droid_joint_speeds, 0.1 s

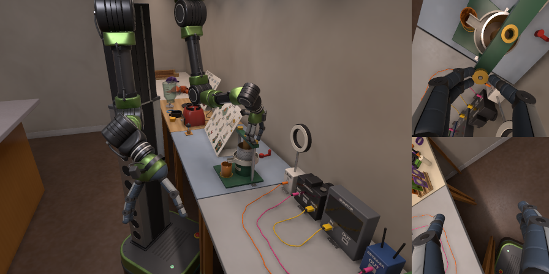R joints 46 -4 116 40 -69 101, 461 -519 291, 36 -36 -86, -89 -42 -19, 126, tips 0 -75 146, 12 74 147, -12 74 147. L joints -23 6 102 -43 -109 -96, 484 128 238, 1 0 -100, 26 97 1, 24, tips 0 23 146, 12 -18 147, -12 -18 147. Torso joints 816. Base. Camera 833 -878 745, -47 77 -43, 86 52 0

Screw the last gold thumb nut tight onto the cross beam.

[0.00, 0.00, 0.00, 0.00, 0.00, 0.00, 0.00, 0.000, 0.000, 0.000, 0.000, 0.000, 0.000, 0.000, 0.000, 0.000, 0.00, 0.00, 0.00, 0.00, 0.00, 0.00, 0.95, 0.000, -0.114, -0.058, 0.000, 0.127, -0.042, 0.000, 0.119, -0.042, 0.000, 0.000, 0.000, 0.00]
